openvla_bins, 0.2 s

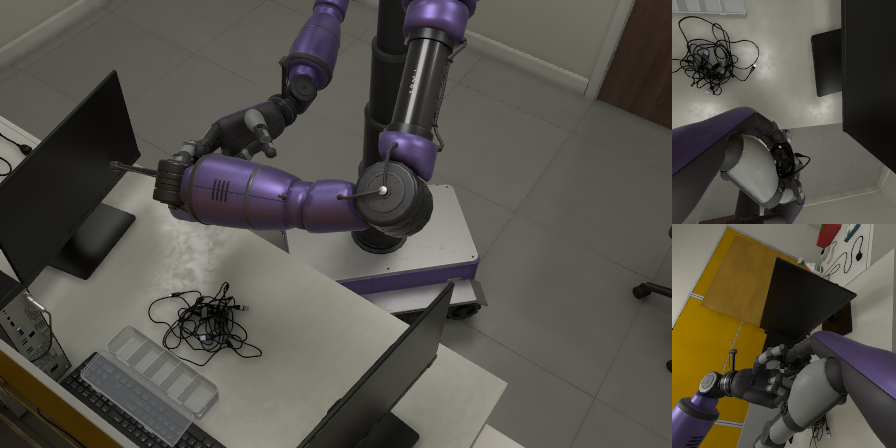R -256 -158 1726, -1 63 -78, -97 18 16, 168, tips 26 -19 216, 42 186 217, 11 183 220, -17 71 115, -37 68 105. L -351 -147 1749, -1 -62 79, 2 -79 -61, 66, tips 26 -36 218, 41 -128 219, 11 -128 219, -18 -70 114, -37 -68 103. Camera 2286, 2 -63 -78

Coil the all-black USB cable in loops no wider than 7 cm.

130 133 132 127 117 141 255 128 128 128 128 128 128 128 128 128 128 128 128 128 128 128 128 128 128 128 128 128 103 128 128 128 128 127 128 128 128 128 128 128 128 128 128 128
